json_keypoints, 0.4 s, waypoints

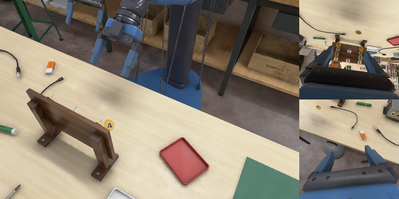R 493 -51 110, 65 26 -71, 57 -79 24, 94. L 611 216 140, 75 14 -65, -18 98 0, 94. Base. Camera 918 618 574, -50 -42 -76, -64 77 0
{"right": {"points": [414.7, -82.4, 195.0, 460.6, -6.0, 96.5, 525.8, -95.6, 123.4]}, "left": {"points": [520.8, 200.1, 218.1, 600.8, 272.4, 140.5, 620.9, 160.2, 140.4]}, "base": [0.0, 0.0, 0.000]}

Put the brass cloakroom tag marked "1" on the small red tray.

{"right": {"points": [412.1, -82.4, 196.0, 458.3, -6.1, 97.6, 523.4, -95.6, 124.8]}, "left": {"points": [518.3, 200.0, 219.3, 598.5, 272.3, 141.9, 618.6, 160.1, 141.9]}, "base": [-1.3, 0.0, 0.000]}
